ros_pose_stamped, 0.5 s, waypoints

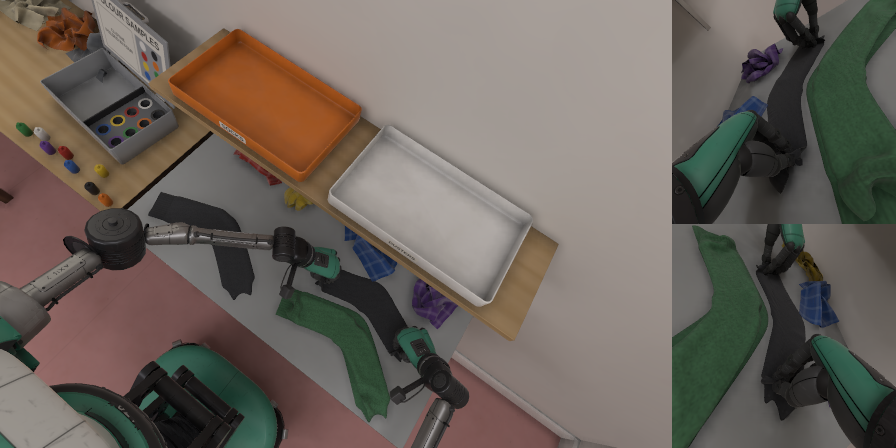R 546 -356 16, 1 -1 -100, 60 80 0, 0, tips 16 37 125, 22 49 125, 8 49 125, -13 47 121, -28 49 109. L 572 -89 17, 0 -1 -100, -52 85 0, 0, tips 15 -40 126, 21 -54 126, 2 -49 125, -12 -47 121, -28 -49 109. Base. Camera 322 -179 978, 38 15 -91, 58 -81 11
right_pose: {position: {x: 0.5462, y: -0.3557, z: 0.0159}, orientation: {x: 0.317, y: 0.948, z: -0.002, w: 0.005}}
right_gripper: {position: 0.0000}
right_thumb: {thumb_x: 0.0161, thumb_y: 0.0369, thumb_z: 0.1247}
right_index: {index_x: 0.0220, index_y: 0.0494, index_z: 0.1254}
right_middle: {middle_x: 0.0080, middle_y: 0.0494, middle_z: 0.1253}
right_ring: {ring_x: -0.0129, ring_y: 0.0472, ring_z: 0.1212}
right_little: {little_x: -0.0277, little_y: 0.0492, little_z: 0.1087}
left_pose: {position: {x: 0.5719, y: -0.0890, z: 0.0166}, orientation: {x: 0.272, y: -0.962, z: 0.003, w: 0.002}}
left_gripper: {position: 0.0000}
left_thumb: {thumb_x: 0.0153, thumb_y: -0.0402, thumb_z: 0.1256}
left_index: {index_x: 0.0214, index_y: -0.0539, index_z: 0.1264}
left_middle: {middle_x: 0.0018, middle_y: -0.0488, middle_z: 0.1250}
left_ring: {ring_x: -0.0123, ring_y: -0.0467, ring_z: 0.1215}
left_little: {little_x: -0.0279, little_y: -0.0490, little_z: 0.1090}
base: {forward: 0.0000, left: 0.0000, turn_left: 0.000}

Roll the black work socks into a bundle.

right_pose: {position: {x: 0.5439, y: -0.3436, z: 0.0666}, orientation: {x: 0.317, y: 0.948, z: -0.002, w: 0.003}}
right_thumb: {thumb_x: 0.0213, thumb_y: 0.0808, thumb_z: 0.0992}
right_index: {index_x: 0.0173, index_y: 0.0240, index_z: 0.1116}
right_middle: {middle_x: 0.0047, middle_y: 0.0377, middle_z: 0.1186}
right_ring: {ring_x: -0.0129, ring_y: 0.0471, ring_z: 0.1212}
right_little: {little_x: -0.0276, little_y: 0.0496, little_z: 0.1087}
left_pose: {position: {x: 0.5598, y: -0.0828, z: 0.0646}, orientation: {x: 0.272, y: -0.962, z: 0.001, w: 0.004}}
left_thumb: {thumb_x: 0.0218, thumb_y: -0.0874, thumb_z: 0.0971}
left_index: {index_x: 0.0183, index_y: -0.0266, index_z: 0.1122}
left_middle: {middle_x: 0.0057, middle_y: -0.0369, middle_z: 0.1179}
left_ring: {ring_x: -0.0123, ring_y: -0.0476, ring_z: 0.1215}
left_little: {little_x: -0.0278, little_y: -0.0497, little_z: 0.1090}
base: {forward: 0.0000, left: -0.0002, turn_left: 0.000}
